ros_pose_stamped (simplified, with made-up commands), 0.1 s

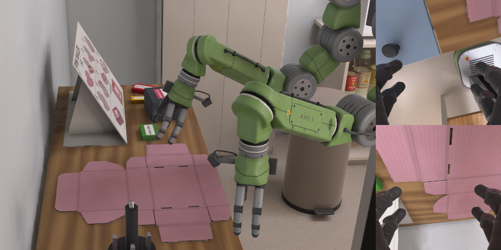R 566 -140 108, 42 8 -90, 0 100 9, 103, tips 18 -59 147, 18 59 147, -18 59 147, -18 -59 147. L 433 339 148, -3 -1 -100, -31 -95 2, 103, tips 18 59 147, 18 -59 147, -18 -59 147, -18 59 147. Base. Camera 726 1344 866, -14 -88 -45, -99 14 3
right_pose: {position: {x: 0.5665, y: -0.1404, z: 0.1081}, orientation: {x: 0.010, y: 0.975, z: 0.043, w: 0.216}}
right_gripper: {position: 0.1026}
right_thumb: {thumb_x: 0.0184, thumb_y: -0.0594, thumb_z: 0.1469}
right_index: {index_x: 0.0184, index_y: 0.0592, index_z: 0.1470}
right_middle: {middle_x: -0.0184, middle_y: 0.0592, middle_z: 0.1470}
right_ring: {ring_x: -0.0184, ring_y: -0.0592, ring_z: 0.1470}
left_pose: {position: {x: 0.4332, y: 0.3394, z: 0.1484}, orientation: {x: 0.987, y: -0.158, z: -0.013, w: 0.008}}
left_gripper: {position: 0.1026}
left_thumb: {thumb_x: 0.0184, thumb_y: 0.0595, thumb_z: 0.1469}
left_index: {index_x: 0.0184, index_y: -0.0591, index_z: 0.1469}
left_middle: {middle_x: -0.0184, middle_y: -0.0591, middle_z: 0.1469}
left_ring: {ring_x: -0.0184, ring_y: 0.0591, ring_z: 0.1469}
base: {forward: 0.0000, left: 0.0000, turn_left: 0.000}

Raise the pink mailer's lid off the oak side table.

right_pose: {position: {x: 0.5850, y: -0.1445, z: 0.0909}, orientation: {x: 0.010, y: 0.975, z: 0.043, w: 0.216}}
right_gripper: {position: 0.0969}
right_thumb: {thumb_x: 0.0184, thumb_y: -0.0562, thumb_z: 0.1469}
right_index: {index_x: 0.0184, index_y: 0.0575, index_z: 0.1471}
right_middle: {middle_x: -0.0184, middle_y: 0.0575, middle_z: 0.1471}
right_ring: {ring_x: -0.0184, ring_y: -0.0575, ring_z: 0.1471}
left_pose: {position: {x: 0.4728, y: 0.3061, z: 0.1236}, orientation: {x: 0.952, y: -0.305, z: -0.019, w: 0.018}}
left_gripper: {position: 0.0970}
left_thumb: {thumb_x: 0.0184, thumb_y: 0.0580, thumb_z: 0.1469}
left_index: {index_x: 0.0184, index_y: -0.0560, index_z: 0.1469}
left_middle: {middle_x: -0.0184, middle_y: -0.0560, middle_z: 0.1469}
left_ring: {ring_x: -0.0184, ring_y: 0.0559, ring_z: 0.1469}
base: {forward: 0.0000, left: 0.0001, turn_left: 0.000}
